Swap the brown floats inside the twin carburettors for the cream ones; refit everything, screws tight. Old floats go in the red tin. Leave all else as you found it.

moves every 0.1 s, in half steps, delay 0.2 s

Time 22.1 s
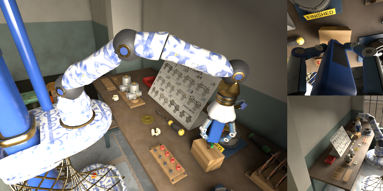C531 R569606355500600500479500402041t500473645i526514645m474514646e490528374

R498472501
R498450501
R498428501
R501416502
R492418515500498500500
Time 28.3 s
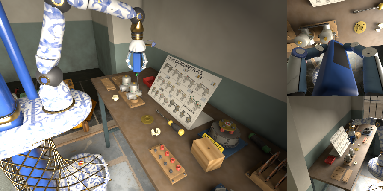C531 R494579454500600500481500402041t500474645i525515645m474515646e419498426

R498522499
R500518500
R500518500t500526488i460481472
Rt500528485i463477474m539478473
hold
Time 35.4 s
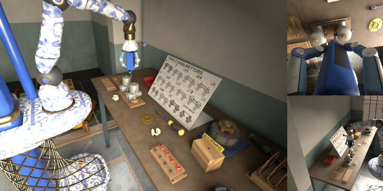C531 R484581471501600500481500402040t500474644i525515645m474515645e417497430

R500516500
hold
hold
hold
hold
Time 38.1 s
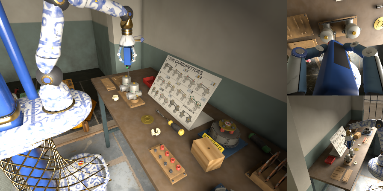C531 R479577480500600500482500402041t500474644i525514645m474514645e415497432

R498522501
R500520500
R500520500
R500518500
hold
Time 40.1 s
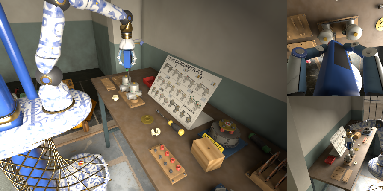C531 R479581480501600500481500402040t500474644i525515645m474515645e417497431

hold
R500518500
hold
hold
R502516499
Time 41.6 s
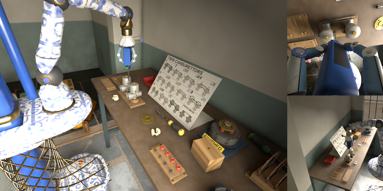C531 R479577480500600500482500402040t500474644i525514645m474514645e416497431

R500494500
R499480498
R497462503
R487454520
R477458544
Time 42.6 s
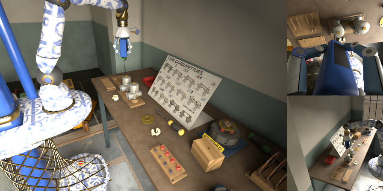C531 R471569494500600499482499402040t500474644i525514645m474514645e415497435

R497534505
R499518498
R501504498
hold
R500498500
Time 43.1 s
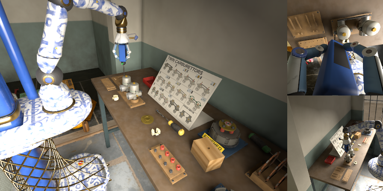C531 R470577496500600500482500402040t500474644i525514645m474514645e417498437

R500500500
R500508500
R500518500
R500520500
R500518500
R499516498
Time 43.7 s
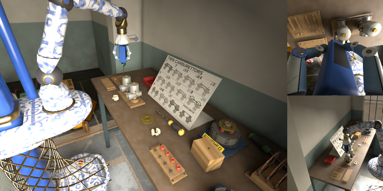C531 R470580496500600500482500402040t500474644i525514645m474514645e418498437

R499516498
R500518500
hold
hold
hold
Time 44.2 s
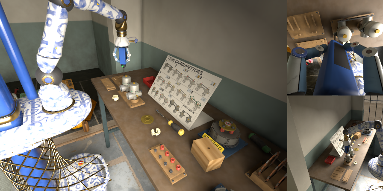C531 R470582496500600500481500402040t500474644i525515645m474515645e418498437

hold
R502516499
hold
hold
hold
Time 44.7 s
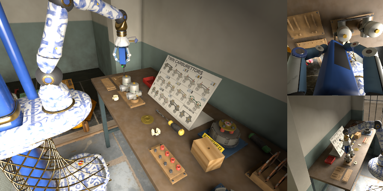C531 R470582496500600500481500402040t500474644i525515645m474515645e418498437

hold
hold
hold
hold
R500518500
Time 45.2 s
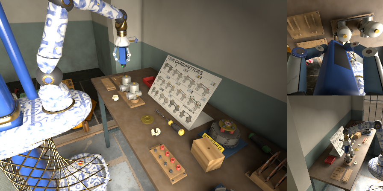C531 R470581496500600500481500402040t500474644i525515645m474515645e418498437

hold
R501518502
hold
hold
hold
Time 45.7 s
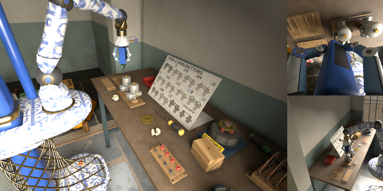C531 R470581496500600500481500402040t500474644i525515645m474515645e418498437

R500518500
hold
hold
R502516499
R500502500
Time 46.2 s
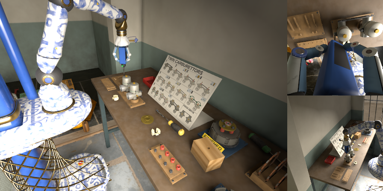C531 R470581496500600500481500402040t500474644i525515645m474515645e418498437

R500488500
R500478500
R499472498
R499482498
hold
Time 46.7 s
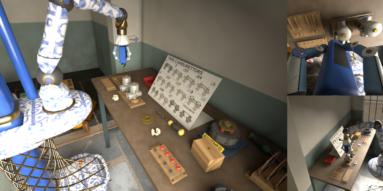C531 R470578496500600500482500402040t500474644i526514645m475514645e417498437

hold
hold
R500482500500498500500
R500462500500496500500
R502444493500494500500
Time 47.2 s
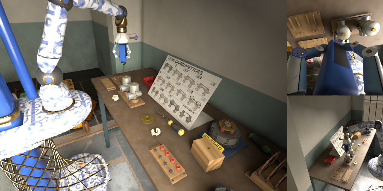C531 R470576496500600500482500402040t500474644i526514645m475514645e416498437

R510434485500494500500
R532442460500494500500
R553456435500492500500
R565474420500490500500e518504476
R570488414498490501500e527506476
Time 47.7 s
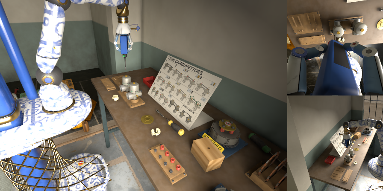C531 R477561488500600500488500401040t500474644i526514645m475514645e415497434

R571500414498490501500
R569508419500490500500
R557516428500492500500
R547520443500494500500
R531518462500496500500
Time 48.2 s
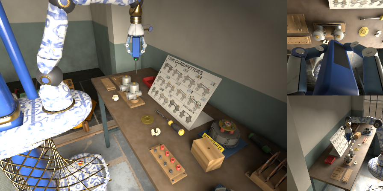C531 R495562466499600500497500400040t500474644i526514645m475514645e423499428

R520512474499496498500
R509504487
hold
hold
hold
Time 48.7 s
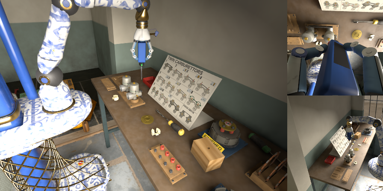C531 R500565460500600500500500400040t500474644i526514645m475514645e425500427

hold
B500496500
B500488500
B499480500
B499472500
R499498498 B499465500
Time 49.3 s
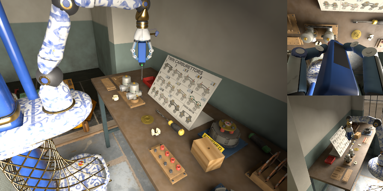C531 R502565457500600500500500400040t500474644i526514645m475514645e428500423

B498459500
B498454500
B498450501
B498447501
B498445500
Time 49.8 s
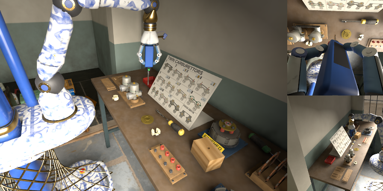C531 R512565438500600500500500400040t500474644i526514645m475514645e439500403

B498445500
B498446500
B498449500
B499453500
B499458501
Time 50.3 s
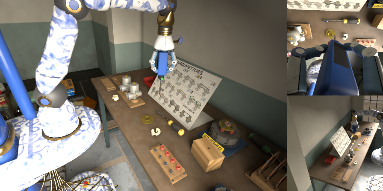C531 R527565412500600500500500400040t500474644i526514645m475514645e453500377

B499463501
B499470500
B499478500
B499486500
B499493500
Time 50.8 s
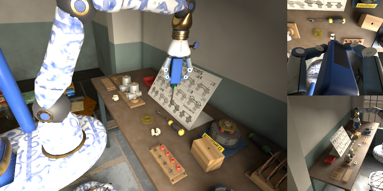C531 R537565394500600500501500400040t500474644i526514645m475514645e462500361

hold
hold
R509504489i462480474
R522512473
R537522454
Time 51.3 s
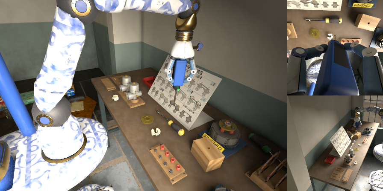C531 R538565392500600500501500400040t500474644i526514645m475514645e463500359

R548530441
R562538425
R570542414
R571544412
R568542417
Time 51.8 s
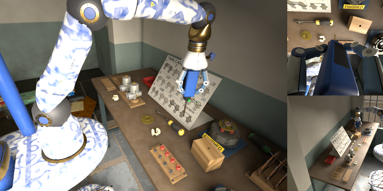C531 R551574377500600500501500400040t500474644i525514645m474514645e474506355

R559536428
R547528443
R529518463e526526480
R517510479e515516486
R506502490
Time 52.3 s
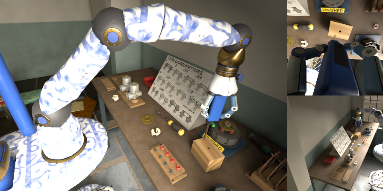C531 R566584357500600500501500400040t500474644i525514645m474514645e486516349

R501498498
hold
hold
R502512501
R504530501
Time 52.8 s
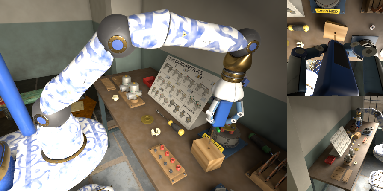C531 R568585355500600500501500400040t500474644i525514645m474514645e487517348

R504542501
R502548499
R500552500
R500554500
R500546500
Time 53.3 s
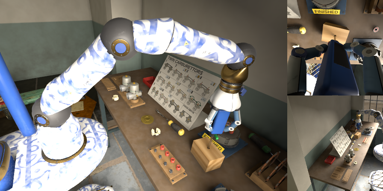C531 R569597355500600500501500400040t500474644i525514645m474514645e489519348

R500534500
R498516499
hold
R500498500
hold
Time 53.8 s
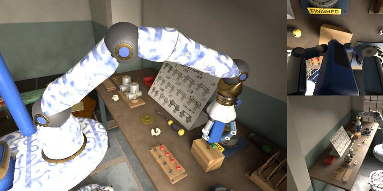C531 R569605355500600500501500400040t500474644i525514645m474514645e490521348

R500500500t500522489i470483483m531482482
Rt500508497i489494496m511493496
Rt500499500i500500501m500500501
Rt500499500i501500500m500501500
Rt500499500i501501500m499501500
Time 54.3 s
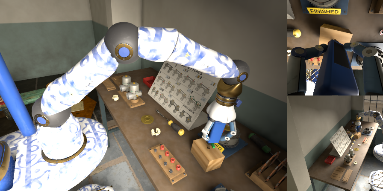C531 R569606355500600500501500400044t500472645i526515646m473515646e490521348

Rt500499500i501501499m499501499
Rt500494500i504503499m496503499
Rt500487501i510506500m490507500
Rt500486502i511506501m490506501
Rt500490501
hold
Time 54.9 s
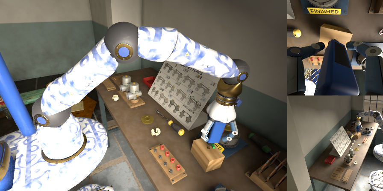C531 R569606355500600500501500400067t500460646i536521646m464521646e490521348

Rt500498500m498501500
R500496500500498500500
R500482500500490500500
R500466500500480500500t500499500
R498444501498466501500
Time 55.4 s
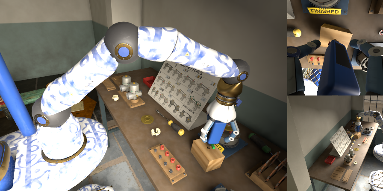C531 R569604355500600500504500400075t500455646i540522647m460523647e490520348

R498424501498452501500
R500410500500444500500
R497408505501440502500e495494491
R489426526501434502500e491492498
R477450552501432502500e486486510
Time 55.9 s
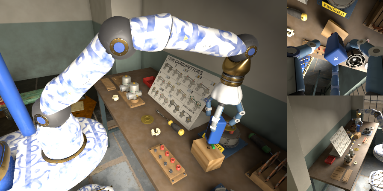C531 R569583356500600499547499412076t500454646i540522647m460523647e487517346

R466474578500430500500
R457496593500430500500
R448510589501430502500
R440518581501430502500
R431526567501430502500
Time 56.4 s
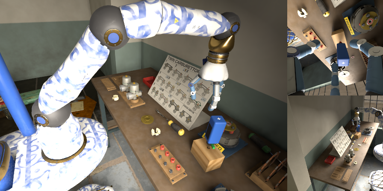C531 R559578376500600500591499460076t500454646i540522647m460523647e481511351

R425534552501430502500
R420542541501432502500e458472491
R418546533501436502500e459476488
R428542524501444502500
R441534519501454502500
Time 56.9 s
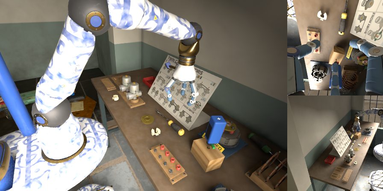C531 R538588390500600499597500523076t500454646i540522647m460523647e470504350

R458522514501468502500
R475512509500482500500
R488506503500492500500
R498502501
hold
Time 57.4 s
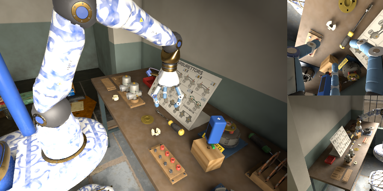C531 R528593393501600499587500549076t500454646i540522647m460523647e465501350

hold
hold
B500504500
B500511500
B501519500
B501526500
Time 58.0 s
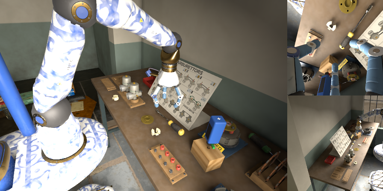C531 R527594394500600500587500549076t500454646i540522647m460523647e464501352

B501533499
B501540499
B502545499
B502549499
B502552499
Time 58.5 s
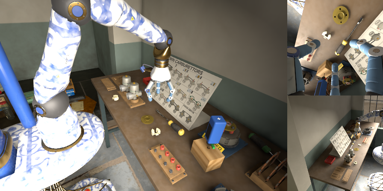C531 R519594409500600500587500548076t500454646i540522647m460523647e455501369

B502554499
B502554500
R500500500 B502554500
B502553499
B502550499
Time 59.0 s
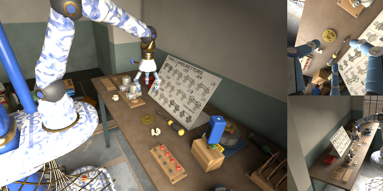C531 R505594434500600499588500548076t500454646i540522647m460523647e441501394

B501546499
B501541499
B501536499
B501529500
B501522500
